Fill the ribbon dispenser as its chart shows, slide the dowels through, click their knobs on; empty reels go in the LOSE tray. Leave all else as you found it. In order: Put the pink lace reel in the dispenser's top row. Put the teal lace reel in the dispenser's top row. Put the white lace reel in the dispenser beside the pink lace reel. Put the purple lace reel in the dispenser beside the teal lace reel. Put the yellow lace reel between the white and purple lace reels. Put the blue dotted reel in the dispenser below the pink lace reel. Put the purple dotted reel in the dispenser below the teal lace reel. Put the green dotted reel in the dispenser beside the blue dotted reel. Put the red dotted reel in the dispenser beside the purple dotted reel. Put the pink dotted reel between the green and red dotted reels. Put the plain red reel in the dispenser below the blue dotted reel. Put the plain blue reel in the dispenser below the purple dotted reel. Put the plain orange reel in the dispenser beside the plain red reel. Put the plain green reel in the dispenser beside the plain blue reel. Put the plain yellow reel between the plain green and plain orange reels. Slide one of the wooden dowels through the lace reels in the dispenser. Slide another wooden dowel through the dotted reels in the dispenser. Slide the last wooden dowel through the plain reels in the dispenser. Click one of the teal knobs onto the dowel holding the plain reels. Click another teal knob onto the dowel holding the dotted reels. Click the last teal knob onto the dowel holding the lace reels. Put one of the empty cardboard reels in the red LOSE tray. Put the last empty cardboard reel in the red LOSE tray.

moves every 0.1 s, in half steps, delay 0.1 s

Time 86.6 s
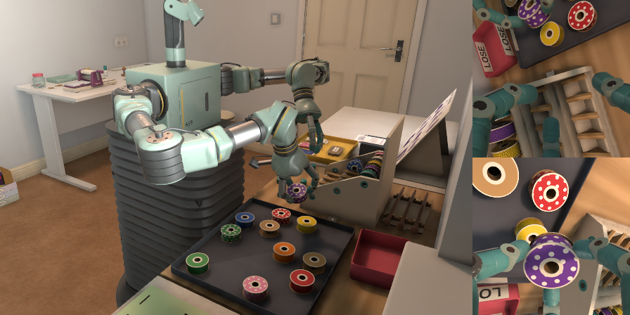C523 R540616475529590533553456572048t500468646i528516646m472516646e462572424 L552601509507579439411532532052t500553647i522488647m479488647e575562609

R503444569533450454500 L424502446465500524500
R501454556525460464500 L452512452478500514500
R499466540519470474500 L472520459488500507500
R499478524 L488520470
L495514480
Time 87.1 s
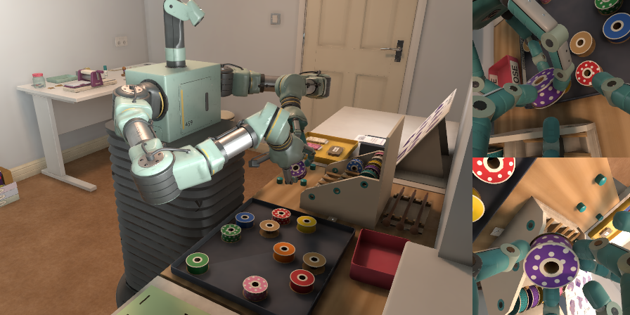C523 R541606487537572558517433573048t500468646i528516646m472516646e458582424 L540602498498566425407527526052t500553647i522488647m479488647e575574603

L498508489
hold
R499498503 L497500499
hold
hold
hold
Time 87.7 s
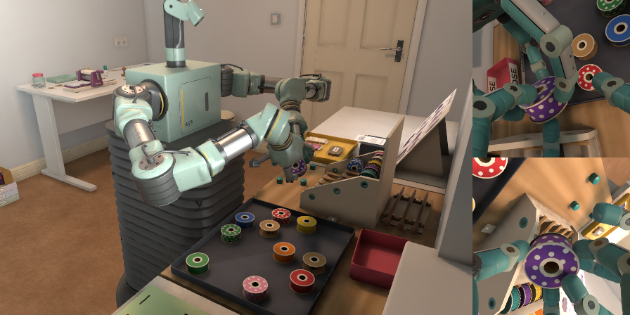C523 R541606488537571560514432572048t500468646i528516646m472516646e458584424 L540604496497566425407526526052t500553647i522488647m479488647e575576600

Li497501501m503502501
hold
Li496502500m504502500
Li495503499m505503499
Li495503499m506503498
Li494503498
Li493502498
Li492502497
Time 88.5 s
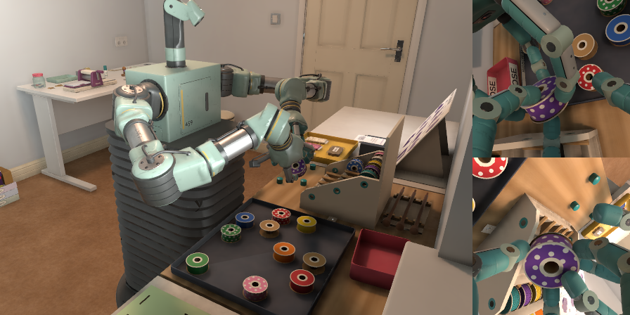C523 R541606488537571560514432572048t500468646i528516646m472516646e458584424 L540604496497566425407526526046t500553647i518490648m482490648e575576600

hold
Li491501497
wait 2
Rt500505499i493496498m507496498
Rt500499500i499500500m501500500
Rt500498500i501501500m499501500
Rt500498500i502501500m498501500
Rm498501500
Rt500499500
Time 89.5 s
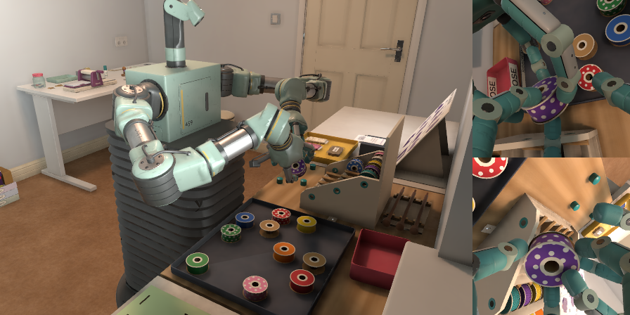C523 R541606488537571560514432572053t500465646i531517646m471518646e458584424 L540604496497566425407526526046t500553647i517490648m481491648e575576600

R496494498
R493486493
R483478480 L502498503
R471468468497504502500 L508500505503500498500
R455476457492508510500 L522502510512500493500
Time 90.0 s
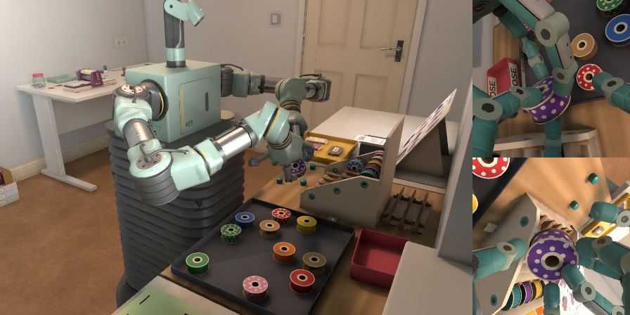C523 R540604486537571560515432572055t500465647i531517646m470518647e457583423 L540604496497566425407526526046t500553647i516490648m481491648e575576600

R437494452484516517500t500499500m499500500 L544500510522500486500
R422522450476526526500i500501500 L571496512535500476500
R408546451470534535500 L593490513548500468500
R403564454466538540500 L604488513555500464500
R399574454465540543500 L608488511560500463500
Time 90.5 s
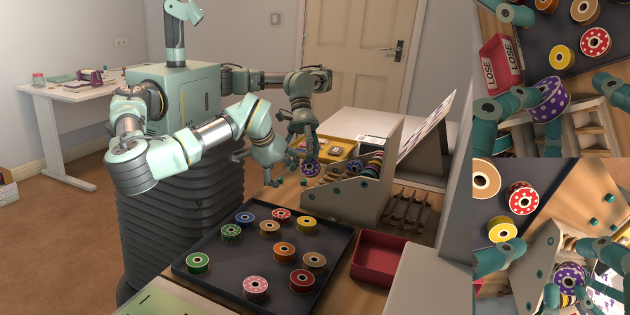C523 R526607476533583544535446576056t500464647i531518646m469518647e447575419 L552605498507579440411532532046t500553647i516490648m481491648e575567599

R399578454464540544500 L600498509553500467500
R399578454462542545500 L583510505543500474500
R403576457464540544500 L562526502529500482500
R409572460464538541500 L543538497
R422562466470532535500 L527540495
